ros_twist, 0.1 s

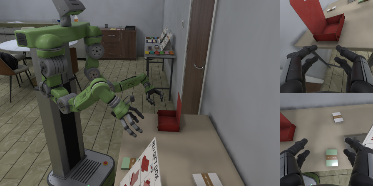R 589 -246 223, 65 20 -73, 29 -96 -1, 100, tips 19 -58 147, 18 58 147, -18 58 147, -18 -58 147. L 515 332 66, 70 -58 -42, -71 -58 -40, 48, tips 18 32 147, 18 -32 146, -18 -31 147, -18 32 146. Base. Camera 892 -1010 773, -33 85 -42, 93 37 1

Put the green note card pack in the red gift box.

right_twist: {linear: {x: -0.013, y: -0.068, z: -0.230}, angular: {x: 0.00, y: 0.00, z: 0.00}}
right_gripper: {position: 0.100}
right_thumb: {thumb_x: 0.000, thumb_y: 0.000, thumb_z: 0.000}
right_index: {index_x: 0.000, index_y: 0.000, index_z: 0.000}
right_middle: {middle_x: 0.000, middle_y: 0.000, middle_z: 0.000}
right_ring: {ring_x: 0.000, ring_y: 0.000, ring_z: 0.000}
left_twist: {linear: {x: 0.000, y: 0.000, z: 0.000}, angular: {x: 0.00, y: 0.00, z: 0.00}}
left_gripper: {position: 0.048}
left_thumb: {thumb_x: 0.000, thumb_y: 0.000, thumb_z: 0.000}
left_index: {index_x: 0.000, index_y: 0.000, index_z: 0.000}
left_middle: {middle_x: 0.000, middle_y: 0.000, middle_z: 0.000}
left_ring: {ring_x: 0.000, ring_y: 0.000, ring_z: 0.000}
cmd_vel: {linear: {x: 0.000, y: 0.000}, angular: {z: 0.00}}
